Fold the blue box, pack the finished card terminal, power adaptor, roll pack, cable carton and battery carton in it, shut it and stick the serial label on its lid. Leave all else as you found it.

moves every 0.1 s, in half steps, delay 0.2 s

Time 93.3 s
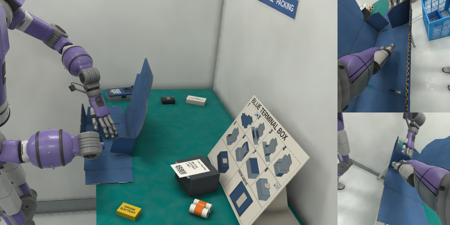C527 R445707531499599517494483598036t548597588i526642599m505654602r482645598e379660486 L436709609487598513433482572029t556396574i526357597m504346601r482355597e379631672

R479512464510514499500
R470514468512518498500
R464516468516522498500e436506504 Lm500507508
R456518473516522500500
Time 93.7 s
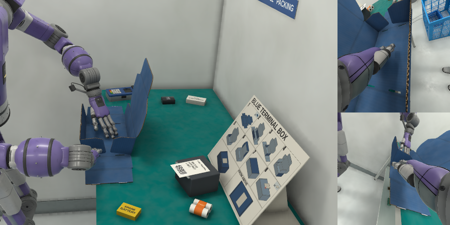C527 R440709522503597526506474596036t548597588i526642599m505654602r482645598e370660483 L436709609487598513433482572029t556396574i526357597m504347601r482355597e379631672

R453520478514524500500
R456520488514522498500
R457522496516522496500
R456524502516522496500
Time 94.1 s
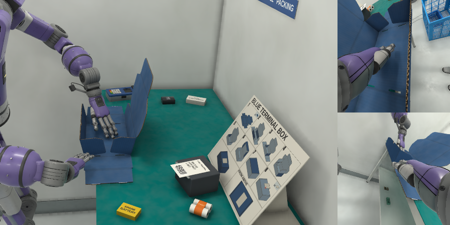C527 R430713518510593537522462590036t548597588i526642599m505654602r482645598e356660486 L436709609487598513433482572029t556396574i526357597m504346602r482355597e379631672

R458526503513522494500
R460532505513522494500
R461538509513524494500e456498534
R472540514513522494500e467496523
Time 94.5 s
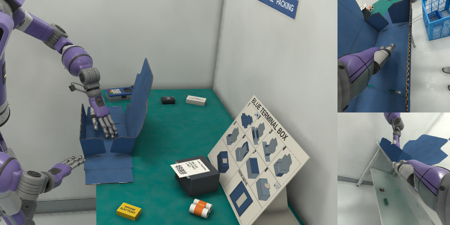C527 R422718519519588543533453581036t548597588i526642599m505654602r482645598e343661493 L436709609487598513433482572029t556396574i526357597m504346602r482355597e379631672

R482542515511520494500e484500514
R492548515510518497500e500504512
R504550514506514497500e513508508
R517534510504508497500e522506497
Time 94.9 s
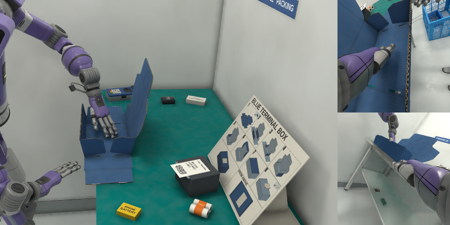C527 R418727522530583548544444570036t548597588i526642599m505654602r482645598e339661497 L436709609487598513433482572029t556396574i526357597m504346602r482355597e379631672

R529512506e524504485
R545502508
R550504512
R533502508
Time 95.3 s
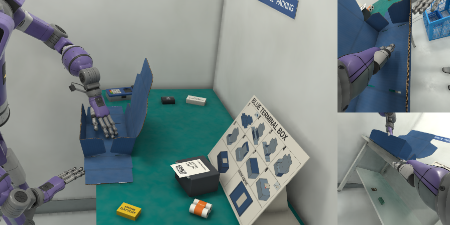C527 R424732524532582548546442568036t548597588i526642599m505654602r482645598e345662496 L436709609487598513433482572029t556396574i526357597m504346602r482355597e379631672

hold
R500500500
hold
R502498500
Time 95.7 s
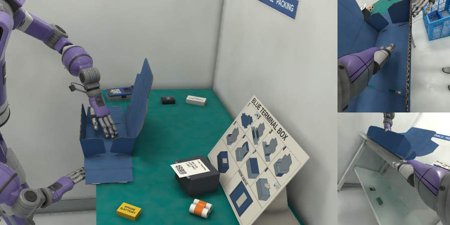C527 R428732525532582548545442568036t548597588i526642599m505654602r482645598e348663496 L436709609487598513433482572029t556396574i526357597m504346602r482355597e379631672

R502488500
R502478500
R502474500498500500500 Lm501508507
R504474499498498500500
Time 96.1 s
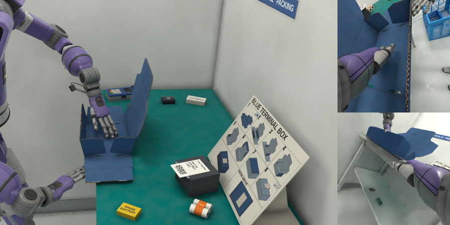C527 R428730525532582548546443568035t548597588i526642599m505653603r482645598e347663496 L436709609487598513433482572029t556396574i526357597m504346602r482355597e379631672

R510472499494492503500
R516470498493488505500
R522470497491484505500 Lm501506507
R528470498491480505500e536488455
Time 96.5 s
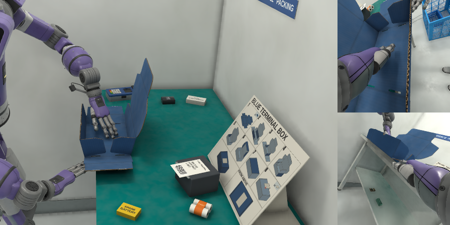C527 R430724525528585545543447573034t548597588i527641600m505651605r482645598e346661491 L436709609487598513433481572029t556396574i526357597m504347601r482355597e379631672

R532470500491478505500i499502497m500502498
R532472500491478505500 Lm501509509
R534472502491478505500
R536472501492476503500i500504495 Lm501509510
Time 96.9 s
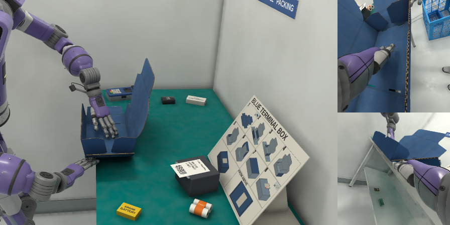C527 R436718524517589542533455583033t548597588i526640602m505651606r482645598e356659482 L436709609487598513433481571030t556396574i526357597m504346600r482355597e379631672

R535474505492474503500 Lm501508509
R533476508490476503500i501503497
R534478510490476501500 Lm501509510
R536478511490474501500 Lm501510510
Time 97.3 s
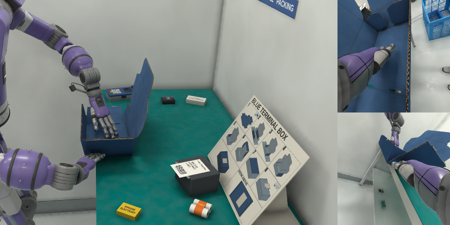C527 R443713525507592537517462591033t548597588i526641600m505650607r482645598e369657478 L436709609487598513433481571030t556396574i526357597m504346601r482355597e379631672

R534478516490476501500
R531478518492478501500 Lm501510510
R529480518492480501500
R528480516492482499500m499504496
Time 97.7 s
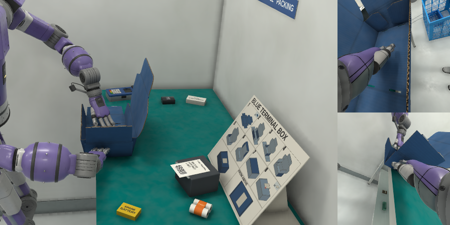C527 R450708528500595531500469595034t548597588i526642599m505650607r482645598e383655478 L436709609487598513433481571029t556396574i526357597m504347602r482355597e379631672

R518488512494490499500
R505496505498496500500
hold
R500500500 Lm501510510
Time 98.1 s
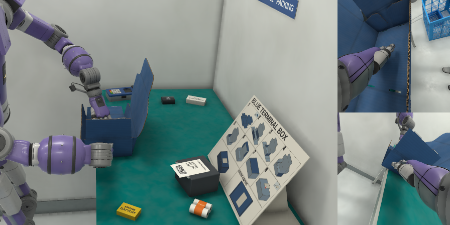C527 R454705530498596527492473596035t548597588i526642599m505651605r482645598e390654480 L436709609487598513433482572029t556396574i526357597m504347602r482355597e379631672

R502498500
R502482502498498500500
R502466502496496499500 Lm502510510
R504458501494496499500
R506458503494494501500
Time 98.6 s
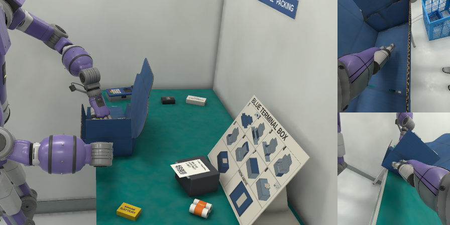C527 R454703530498596526491473596034t548597588i526642599m504651605r482645598e391653479 L436709609487598513433482571029t556396574i526357597m504347602r482355597e379631672

R508458503496494501500
R508460503496496501500
R509458507494494499500 L494510503505500507500
R510460513492494499500 Lm501510511
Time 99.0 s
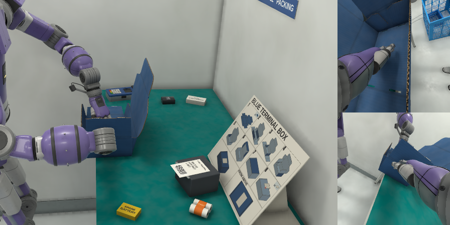C527 R455693530497597522487478597034t548597588i526642599m504651605r482645598e394650477 L436709609487598513433482571029t556396574i526357597m504347602r482355597e379631672

R508460517492496499500
R507458521492496499500
R503468524494496499500
R501482524494498499500 Lm501511511
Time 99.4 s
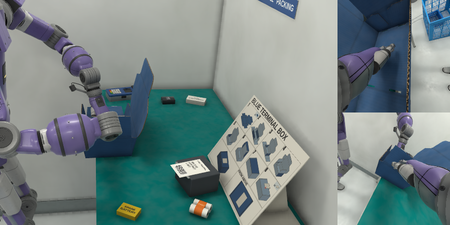C527 R457684533498599516483484597035t548597588i526642599m504651605r482645598e399647477 L436708609487598513432482571029t556396574i526357597m505347602r482355597e379631672

R498492529492500499500
R494500533492500499500
R493510535494500499500
R494514533494500499500 Lm501510510
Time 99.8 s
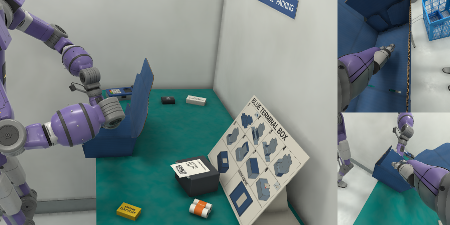C527 R457681539498600509481490598035t548597588i526642599m504651605r482645598e401648479 L436708609487598513432482571029t556396574i526357597m505347603r482355597e379631672

R497510521
R499504508
hold
Lm501510509
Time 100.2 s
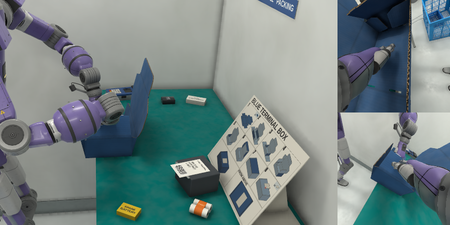C527 R456683543499600507482493598034t548597588i526642599m505651605r482645598e402649481 L436708609487598513432482571029t556396574i526357597m505347603r482355597e379631672

hold
Rt509492505i499499502m500502498 Lm501509508
Rt519457523i497495504m500497501r501498502
Rt504414533i496493505m500484508r503495504
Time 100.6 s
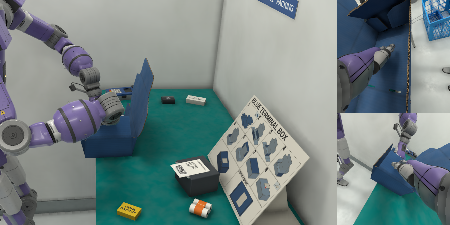C527 R456683543499600507482493598035t550596588i526642599m505651605r482645598e402649481 L436708609487598513432482571029t556396574i526357597m504347602r482355597e379631672

Rt468386519i496490506m499481504r505489506
Rt451404499m499483502r504489504
Rt462443487m500493497 Lm501510510
Rt482476488m500497497r501497500
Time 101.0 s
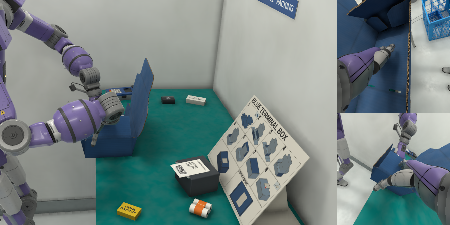C527 R456683544499600507481493598096t534487619i522631606m504633610r486634604e402649481 L436709609487598513432481571029t556396574i526357597m504347601r482355597e379631672

Rt494492493
Ri500499500
Rt498502500i500497502m500499501r500498502 Lm501510511
R503492510504498499500t499508507i500492507m500494507r500493507
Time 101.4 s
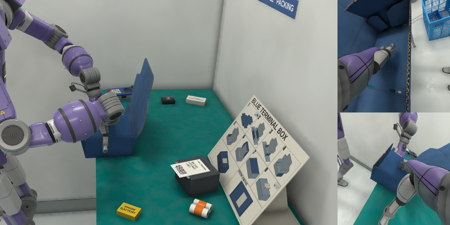C527 R456683543499600507481493598096t516464607i521630606m504629607r487631604e402649481 L436709609487598513432481571029t556396574i526357597m504347602r482355597e379631672

R505482522508498501500t500512509i500488510m500489510r500488510
R504484530513500504500t500510508i500489509m500490509r500487510 Lm501510510
R502494530517500504500t500508505i500488508m500489508r500486509 Lm501509509
R498502529519500504500i500488508m500490508r500487508
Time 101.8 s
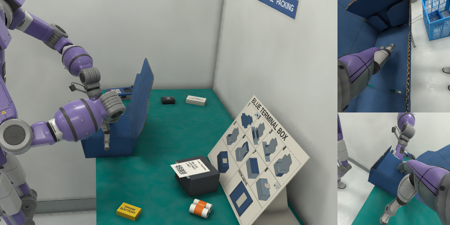C527 R456680547497599513481486597096t515474615i521619616m504619617r487620614e403649484 L436708609487598513432482571029t556396574i526357597m504347602r482355597e379631672

R496508529519500504500t500504502i500488506m500490506r500487505
R495510527516500502500t500503502i500488505m500490504r500488503
R495512527516500502500t500505503i500486503m499490501r500489501
R495514527517500504500t500508504i500490500m500489500r500488500
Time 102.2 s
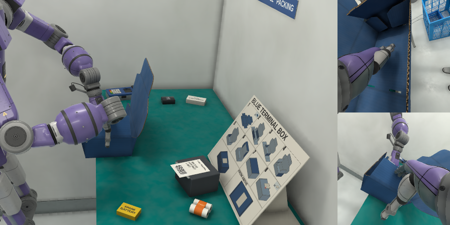C527 R455681554495596527481473594096t515480619i521603625m504603625r487604621e401652487 L436708609487598513432482571029t556396574i526357597m504347602r482355597e379631672

R495514527515500504500t500508504m500488500r500488500
R495516523510500503500t500511503i500498497m500488500r500488500
R495518521508500501500t500511502i500495499m500495500r500494500
R496518515506500501500t500509501m500495500r500495500
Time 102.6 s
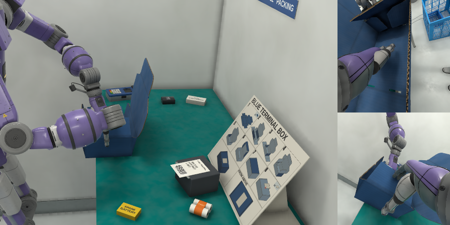C527 R454684560492592539482460590082t515492624i521591625m504587625r488588621e400655491 L436708609487598513432482571029t556396574i526357597m505347602r482355597e379631672

R499520506504500501500t500510500i500494500r500497500
R500520502500500500500t500512500i500496500
R500520502496500499500t500506500i500499500m500499500 Lm500510509
R500514500t500508501i500494500m500495500
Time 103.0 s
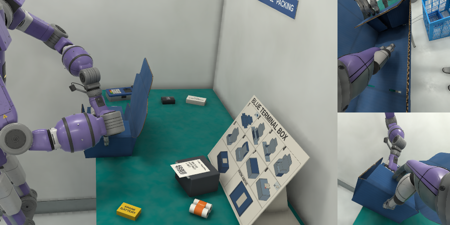C527 R453687562492591542482458589067t515503624i521585625m504586625r488584621e398656493 L436708609487598513432482571029t556396574i526357597m504347602r482355597e379631672

Rt501518499i500488499m500492499
Rt502528497i499482498m500488499
Ri499485498m500491499 Lm501511510
Rt499491500i500505500m500504501 Lm501510510
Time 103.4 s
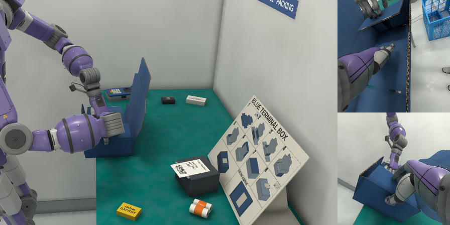C527 R453688562492591541482459589043t516520624i521577625m504578624r488584621e398657493 L436709609487598513433481571029t556396574i526357597m504347601r482355597e379631672

Rt499487500i501509500m500508501
R500504502t499485500i501510501m500509502 Lm501509509
Rt500494500i500505500 Lm501509510
Rt501500500i500500501m500503501
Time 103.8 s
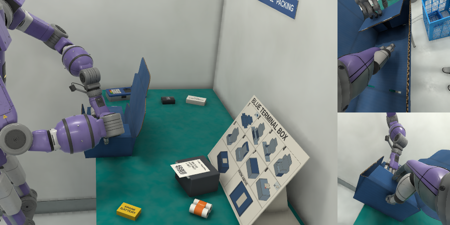C527 R453688562492591540482459589059t515510624i521584625m504584625r488584621e398657493 L436709609487598513433482571029t556396574i526357597m504347601r482355597e379631672

R502500498496500501500t500503500i500498500 Lm501511511
R503498494490500499500t500502500i500498500 Lm501510510
R503498494486500498500 Lm501510510
R503502496483500496500m500498500
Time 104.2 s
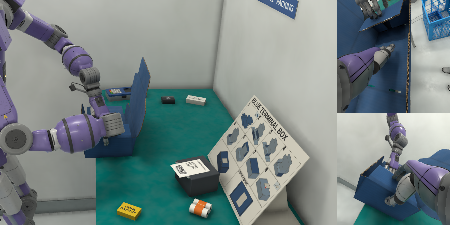C527 R453688561492592538482462591061t515510624i521584626m504587626r488584621e399656492 L436708609487598513432482571029t556396574i526357597m504347602r482355597e379631672

R502506500481500496500m500496500
R500510502481500496500m500495500
R501512504481500496500m500494500
R503516504483502496500m500493499
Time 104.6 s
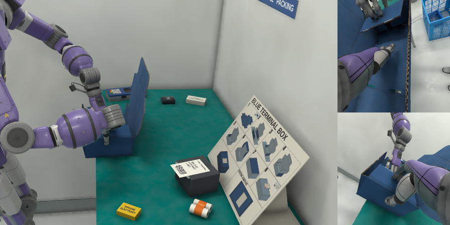C527 R454689561495596526481474594061t515510624i521584625m504588626r488584621e401655491 L436708609487598513432482571029t556396574i526357597m504347602r482355597e379631672

R502520502483502496500m499493499
R502528500486500498500m499493500
R502530500488500500500m499493500
hold
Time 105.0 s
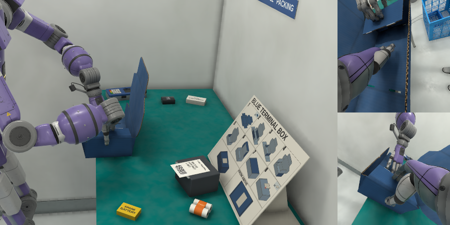C527 R454689561497598518480482596059t515510624i521583625m504585624r488584621e402654492 L436708609487598513432481571029t556396574i526357597m504347602r482355597e379631672

Ri499500501m499494501
Lm502510510
R501528496490502499500
Ri499500501m499495502
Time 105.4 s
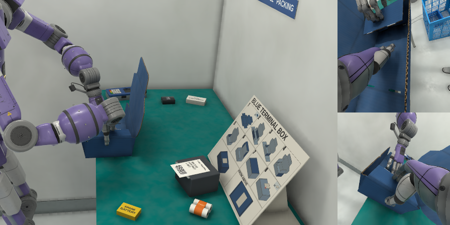C527 R454690562497598518480482596059t515510624i521583625m504584624r488584621e402654492 L436709609487598513432482571029t556396574i526357597m504347602r482355597e379631672

hold
R501526496
R501520496m499495503
R502516498i500499500 Lm503510510
R502512498
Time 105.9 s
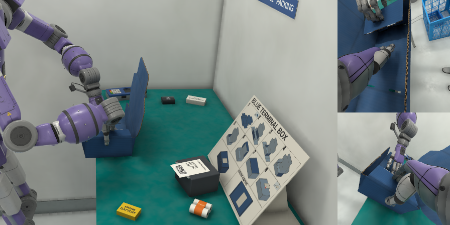C527 R454690561498598518480482596059t515510624i520584626m504583624r488584621e402654492 L436709609487598513432482571029t556396574i526357597m504347602r482355597e379631672

R502510498i501500499
R502510498
hold
Rm499497501 L494510503
